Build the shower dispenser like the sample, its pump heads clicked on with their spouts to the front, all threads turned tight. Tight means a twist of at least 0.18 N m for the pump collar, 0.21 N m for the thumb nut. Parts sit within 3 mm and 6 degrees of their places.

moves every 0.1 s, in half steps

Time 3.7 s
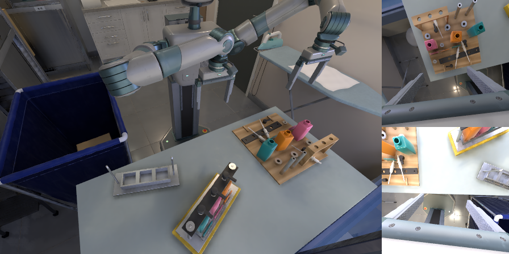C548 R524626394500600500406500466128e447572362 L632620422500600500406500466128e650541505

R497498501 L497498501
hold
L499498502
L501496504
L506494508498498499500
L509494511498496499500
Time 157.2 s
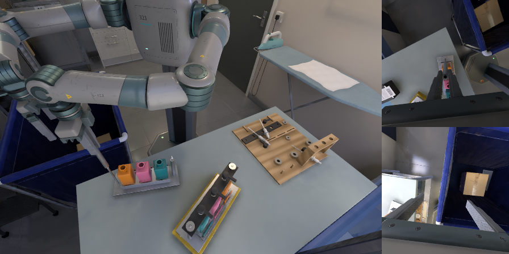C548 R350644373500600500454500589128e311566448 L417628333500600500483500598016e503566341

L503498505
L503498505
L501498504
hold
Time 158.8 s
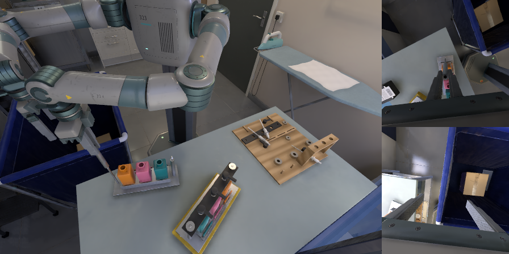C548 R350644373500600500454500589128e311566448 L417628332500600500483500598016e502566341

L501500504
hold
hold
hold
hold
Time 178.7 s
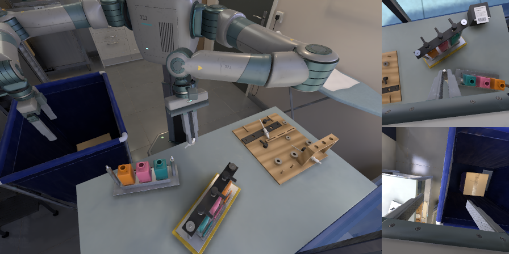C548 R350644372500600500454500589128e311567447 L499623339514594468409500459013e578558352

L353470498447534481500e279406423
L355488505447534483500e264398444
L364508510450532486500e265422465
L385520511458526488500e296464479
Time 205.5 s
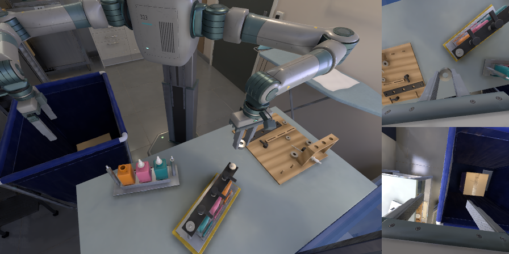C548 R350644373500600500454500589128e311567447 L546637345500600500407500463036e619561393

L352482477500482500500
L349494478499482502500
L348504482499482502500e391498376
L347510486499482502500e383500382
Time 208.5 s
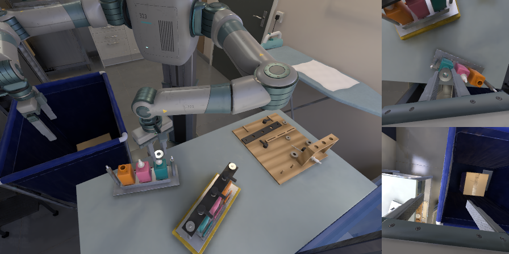C548 R350644373500600500454500589128e311566448 L469647339500600500423500436036e553566342

L488576517
L494572511
L501556504
L501540503
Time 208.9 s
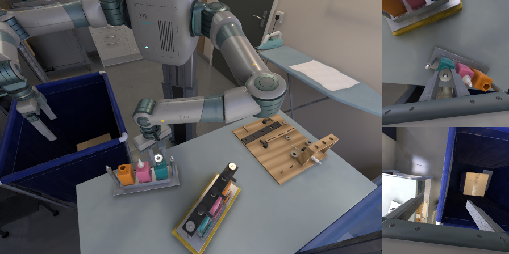C548 R350644373500600500454500589128e311566448 L467660342500600500423500436036e550574343

L501522503
L502510501
hold
hold
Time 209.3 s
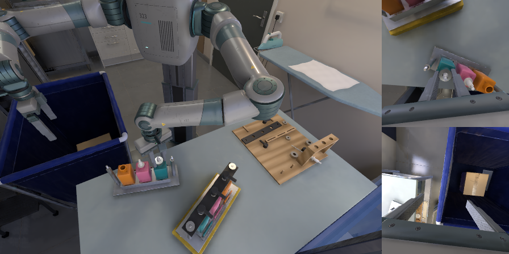C548 R350644373500600500454500589128e311566448 L467663342500600500423500436036e550576343

hold
L504498501500518500507
L503498503500542500500
L501500503500580500500
L501500503500612500500e491482495
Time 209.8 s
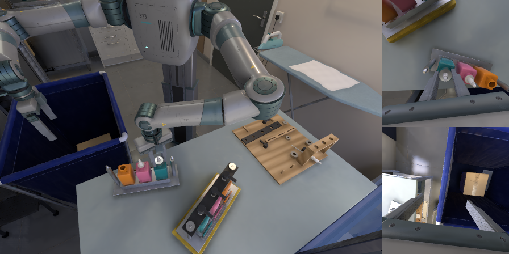C548 R350644373500600500454500589128e311566448 L467663342500600500413500451036e550575343

L501500503500634500500
L501500503500644500500
L503500503500648500500
L503500503500648500500e491476495
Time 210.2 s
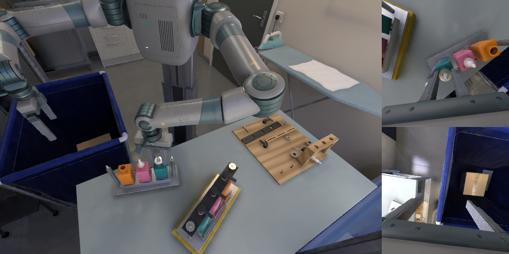C548 R350644373500600500454500589128e311566448 L467663342500600500403500523036e549572342

L501500503500650500500
L501500503500650500500
L502500501500650500500
L502500501500650500500e489482496
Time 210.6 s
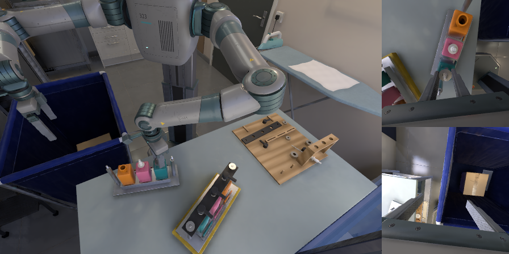C548 R350644373500600500454500589128e311566448 L467663342500600500450500587036e548568341

L502500501500650500500
L501500503500650500500
L501500503500650500500e489480496
L503500503500650500500
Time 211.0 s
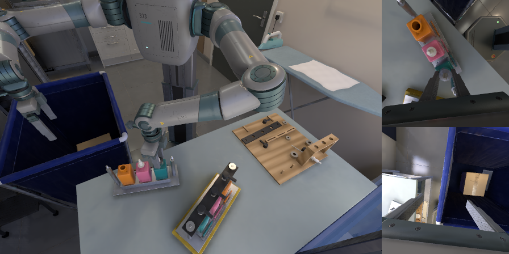C548 R350644373500600500454500589128e311566448 L467663341500600500519500598036e547565341

L503500503500650500500
L503500503500650500500
L501500503500650500500e490482497
L501500503501650498500
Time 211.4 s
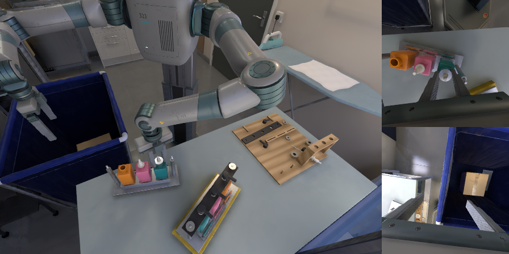C548 R350644373500600500454500589128e311566448 L467663341500600500590500544036e546563341

L502500501501650498500
L502500501500650500500e486484498
L502500501500650500500
L503500503500650500500
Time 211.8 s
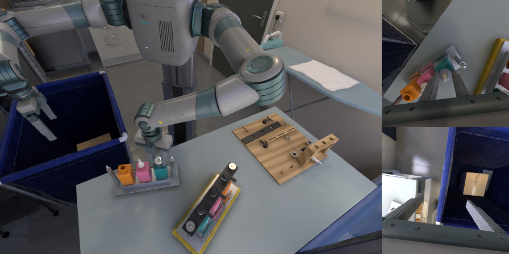C548 R350644373500600500454500589128e311566448 L467663341500600500594500465036e544559340

L503500503500650500500
L501500503500644500500e490490499
L502500501500618500500
L502500501500586500500
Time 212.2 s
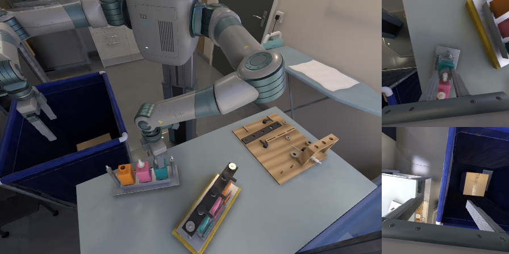C548 R350644373500600500454500589128e311566448 L467663341500600499542500409036e543557340

L502500501500550500500
hold
hold
hold
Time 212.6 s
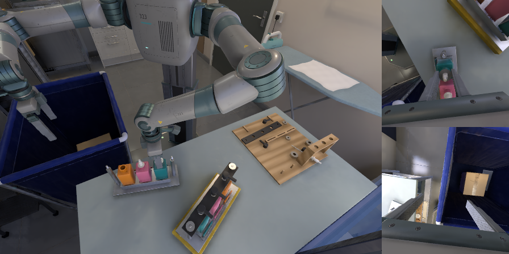C548 R350644373500600500454500589128e311566448 L467663341500600500522500402036e543557340

hold
L503500503500500500500
L503500503500498500511
L503500503500486500500
L502500501500468500500
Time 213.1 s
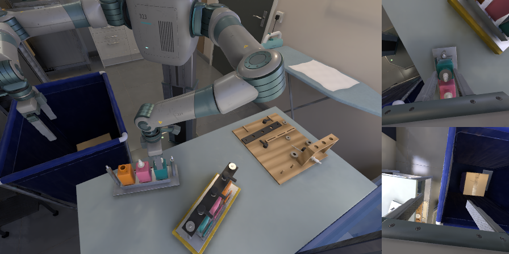C548 R350644373500600500454500589128e311566448 L467664342500600500523500403047e543557340

L502498501500432500500e498506499
L502498501500396500500
L502498501500370500500
L501498503499356502500e504518501
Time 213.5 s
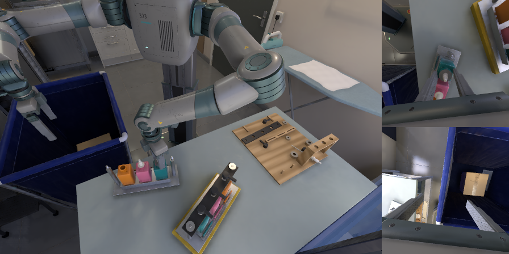C548 R350644373500600500454500589128e311566448 L467663341500600500557500418047e544558340

L502498501497352501500
L504498501498350499500
L504498501500350500500e504516501
L503498503500350500500
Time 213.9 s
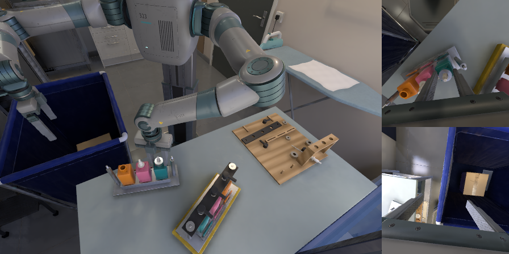C548 R350644373500600500454500589128e311566448 L467663341500600500599500484047e545561340

L501498503500350500500
L501498503500348500500e504516501
L502498501500348500500
L502500501498350499500
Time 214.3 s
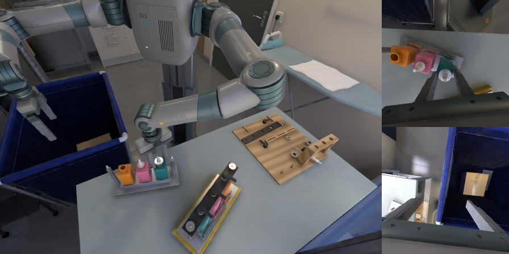C548 R350644373500600500454500589128e311566448 L467663341500600500572500569047e546563341

L501500503498350499500
L501500503498350499500e508524502
L501498503499350502500
L503498503499350502500e508516502
